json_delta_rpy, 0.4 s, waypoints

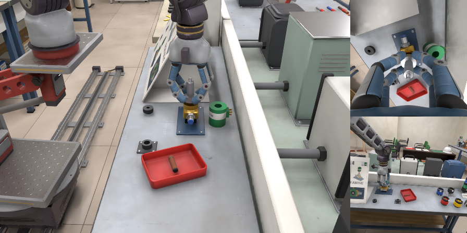R 805 -328 78, 1 0 -100, 99 -15 1, 11, tips 19 -13 147, 18 15 146, -18 15 146, -18 -14 146. Base. Camera 866 -1019 463, -12 83 -54, 99 13 -2

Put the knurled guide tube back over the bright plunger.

{"arm": {"position": {"x": 0.0, "y": 0.0, "z": -4.0}, "rotation": {"roll": 0.0, "pitch": 0.0, "yaw": -3.0}, "grip": 0.07, "thumb": {"thumb_x": -0.2, "thumb_y": 1.4, "thumb_z": -0.8}, "index": {"index_x": 0.0, "index_y": -1.7, "index_z": -0.4}, "middle": {"middle_x": 0.0, "middle_y": -0.9, "middle_z": 0.2}, "ring": {"ring_x": 0.0, "ring_y": 1.4, "ring_z": 0.1}}}
